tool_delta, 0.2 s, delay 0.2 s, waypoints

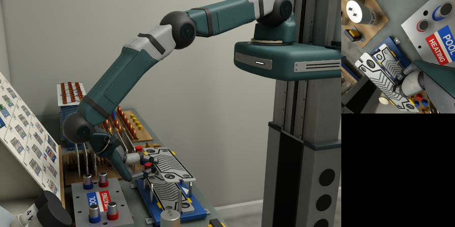R -46 417 943, 87 9 48, -10 100 -1, 0, tips 15 41 124, 21 54 126, 4 55 125. Base. Camera 526, 0 28 96, 100 0 0

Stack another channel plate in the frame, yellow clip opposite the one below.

R501526503499500501500t502516494i499489496m500495498 B500500500
